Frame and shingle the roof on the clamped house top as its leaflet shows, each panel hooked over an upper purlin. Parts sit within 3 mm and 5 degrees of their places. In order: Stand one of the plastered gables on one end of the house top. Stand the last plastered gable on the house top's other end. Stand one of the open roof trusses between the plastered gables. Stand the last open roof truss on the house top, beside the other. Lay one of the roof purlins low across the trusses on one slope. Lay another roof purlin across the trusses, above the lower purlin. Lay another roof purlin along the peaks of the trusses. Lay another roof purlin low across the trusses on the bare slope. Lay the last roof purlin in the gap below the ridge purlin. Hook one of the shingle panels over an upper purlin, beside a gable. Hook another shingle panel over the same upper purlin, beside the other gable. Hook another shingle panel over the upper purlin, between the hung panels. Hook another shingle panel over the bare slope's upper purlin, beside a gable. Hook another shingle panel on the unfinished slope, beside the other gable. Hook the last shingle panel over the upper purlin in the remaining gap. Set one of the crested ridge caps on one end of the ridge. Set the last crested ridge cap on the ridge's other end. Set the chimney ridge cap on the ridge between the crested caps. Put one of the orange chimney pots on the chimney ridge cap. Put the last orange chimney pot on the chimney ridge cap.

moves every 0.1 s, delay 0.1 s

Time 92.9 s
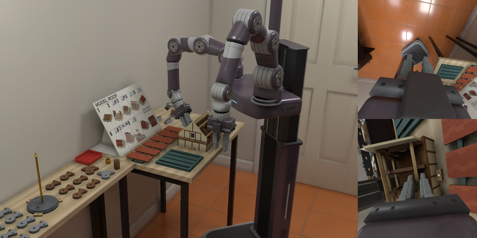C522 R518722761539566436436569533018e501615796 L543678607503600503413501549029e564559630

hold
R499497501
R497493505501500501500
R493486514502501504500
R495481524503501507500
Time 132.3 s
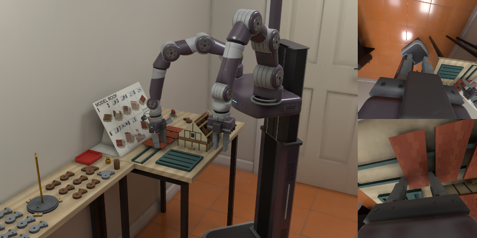C522 R480732734515599493549499587057e493608743 L543678607503600503413501549029e565559630

R508478511506524494500
R509482514507529493500
R509485514508531492500
R510488515508532492500
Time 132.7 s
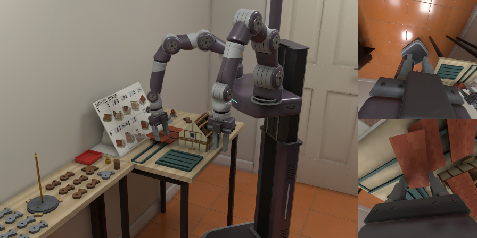C522 R483724738520598494576488564057e493601746 L543678607503600503413501549029e565559630

R510489515509532492500
R511490515509531492500
R511491514509530492500
R511492514510531492500
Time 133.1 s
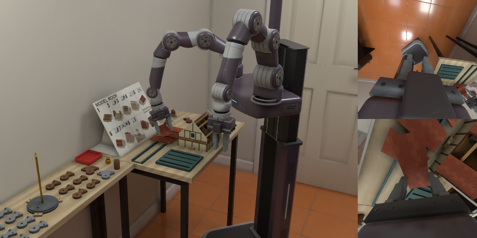C522 R487719744529596495594473522057e493598750 L543678607503600503413501549029e565559630

R512493515510531492500
R513493515510530492500
R513494514510530491500
R513494513511530491500
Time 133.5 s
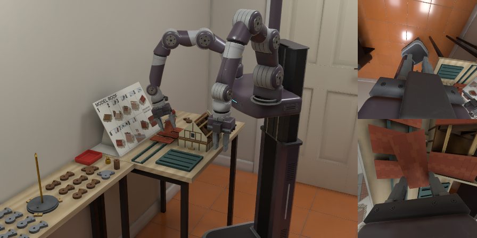C522 R491717750537593494589463475057e493598755 L543678607503600503413501549029e565559630

R513495513511530491500
R514496513511530492500
R514496512511530492500
R514496512512530491500
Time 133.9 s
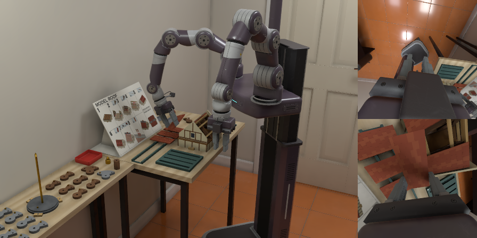C522 R497715755545589490564460434057e493598761 L543678607503600503413501549029e565559630

R514497512512530490500
R515498511511530491500
R514498510511529491500
R514498510511529491500
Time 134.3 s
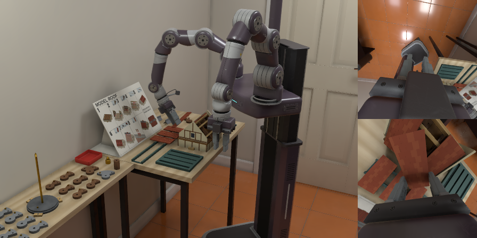C522 R502714760551585484524468408057e494599768 L543678607503600503413501549029e565559630

R515499509512529491500
R516501508512529491500
R516503506512529490500
R516505505510526491500
